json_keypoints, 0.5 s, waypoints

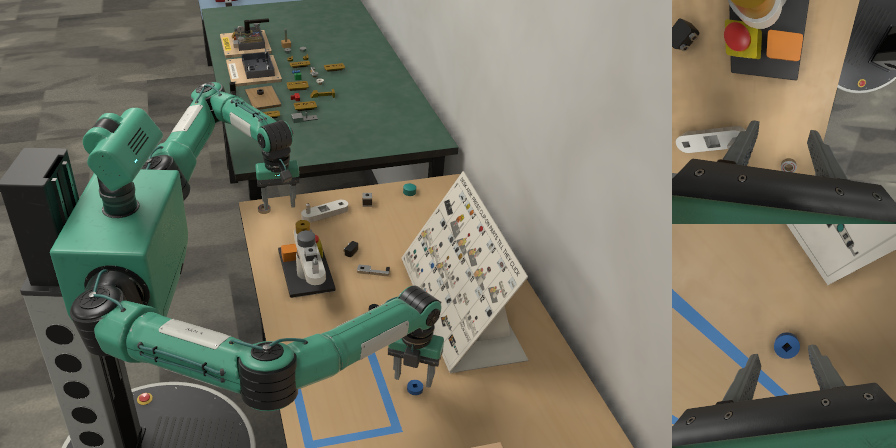R 705 -179 42, 0 1 -100, 96 -27 0, 60. L 351 358 121, 0 -1 -100, -98 -20 0, 62. Base. Camera 607 -1343 1325, -5 80 -60, 100 5 -1
{"right": {"points": [704.4, -179.8, 162.5, 666.2, -168.3, 42.4, 743.6, -190.0, 42.6]}, "left": {"points": [350.7, 359.0, 241.3, 310.8, 349.8, 121.3, 390.8, 366.4, 121.2]}, "base": [0.0, 0.0, 0.000]}

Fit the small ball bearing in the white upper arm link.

{"right": {"points": [704.5, -179.9, 162.4, 666.3, -168.4, 42.3, 743.7, -190.1, 42.5]}, "left": {"points": [289.5, 486.2, 163.3, 249.0, 485.5, 43.2, 330.6, 486.5, 43.4]}, "base": [0.1, 0.1, 0.000]}
